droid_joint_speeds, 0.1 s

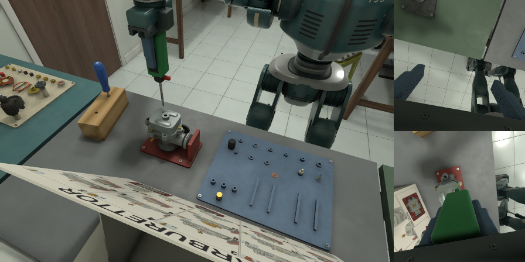R joints 114 69 -91 97 -79 110 -60, 421 -393 275, 0 0 -100, -100 2 0, 42. L joints 140 77 -108 114 -67 114 -140, 331 366 307, 0 0 -100, 0 -100 0, 110. Torso joints 356. Base. Camera 861 -113 563, -63 -25 -73, -37 93 0

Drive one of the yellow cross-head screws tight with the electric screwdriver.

[-0.10, 0.07, -0.02, 0.12, -0.04, -0.12, 0.03, 0.71, 0.00, 0.00, 0.00, 0.00, 0.00, 0.00, 0.00, 0.00, 0.000, 0.000, 0.000, 0.00]
